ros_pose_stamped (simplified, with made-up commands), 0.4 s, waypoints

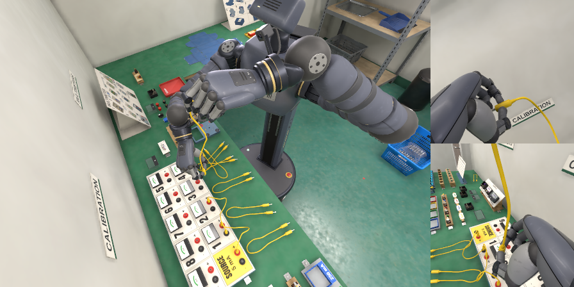R 582 61 324, -17 47 -86, 91 42 5, 0, tips 19 35 107, 18 56 108, 7 44 64, -9 41 58, -21 40 52. L 604 124 677, 49 -44 -75, -72 29 -63, 0, tips 18 -36 106, 19 -56 107, 6 -45 63, -10 -43 56, -22 -42 51. Base. Camera 780 365 975, -39 -44 -81, -66 75 -9
right_pose: {position: {x: 0.5823, y: 0.0610, z: 0.3240}, orientation: {x: -0.515, y: -0.816, z: -0.160, w: 0.207}}
right_gripper: {position: 0.0004}
right_thumb: {thumb_x: 0.0191, thumb_y: 0.0346, thumb_z: 0.1070}
right_index: {index_x: 0.0185, index_y: 0.0565, index_z: 0.1085}
right_middle: {middle_x: 0.0065, middle_y: 0.0435, middle_z: 0.0641}
right_ring: {ring_x: -0.0094, ring_y: 0.0410, ring_z: 0.0575}
right_little: {little_x: -0.0214, little_y: 0.0404, little_z: 0.0521}
left_pose: {position: {x: 0.6044, y: 0.1237, z: 0.6774}, orientation: {x: -0.491, y: 0.798, z: -0.336, w: 0.100}}
left_gripper: {position: 0.0000}
left_thumb: {thumb_x: 0.0178, thumb_y: -0.0360, thumb_z: 0.1055}
left_index: {index_x: 0.0188, index_y: -0.0558, index_z: 0.1067}
left_middle: {middle_x: 0.0065, middle_y: -0.0450, middle_z: 0.0626}
left_ring: {ring_x: -0.0104, ring_y: -0.0432, ring_z: 0.0557}
left_little: {little_x: -0.0220, little_y: -0.0421, little_z: 0.0511}
base: {forward: 0.0000, left: 0.0000, turn_left: 0.000}

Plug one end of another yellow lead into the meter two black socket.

right_pose: {position: {x: 0.5928, y: 0.0723, z: 0.2850}, orientation: {x: -0.515, y: -0.816, z: -0.159, w: 0.207}}
right_gripper: {position: 0.0000}
right_thumb: {thumb_x: 0.0211, thumb_y: 0.0570, thumb_z: 0.0922}
right_index: {index_x: 0.0235, index_y: 0.0356, index_z: 0.0929}
right_middle: {middle_x: 0.0065, middle_y: 0.0452, middle_z: 0.0623}
right_ring: {ring_x: -0.0101, ring_y: 0.0435, ring_z: 0.0556}
right_little: {little_x: -0.0211, little_y: 0.0404, little_z: 0.0520}
left_pose: {position: {x: 0.6140, y: 0.1346, z: 0.6316}, orientation: {x: -0.494, y: 0.796, z: -0.335, w: 0.101}}
left_thumb: {thumb_x: 0.0197, thumb_y: -0.0531, thumb_z: 0.0965}
left_index: {index_x: 0.0237, index_y: -0.0368, index_z: 0.0898}
left_middle: {middle_x: 0.0065, middle_y: -0.0443, middle_z: 0.0634}
left_ring: {ring_x: -0.0106, ring_y: -0.0435, ring_z: 0.0555}
left_little: {little_x: -0.0216, little_y: -0.0421, little_z: 0.0512}
